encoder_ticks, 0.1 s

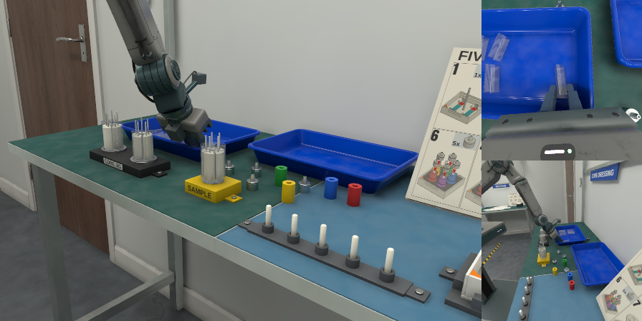R joints -17 54 -7 106 144 17 31, 654 148 19, 53 22 -82, 38 -93 -1, 21. Torso joints 572. Base. Camera 210 -678 304, 53 79 -31, 83 -55 2
1852,2662,1969,3250,3685,2246,2400,21,572,0,0,2048

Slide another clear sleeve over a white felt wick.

1856,2651,1973,3255,3680,2240,2403,20,572,0,0,2048
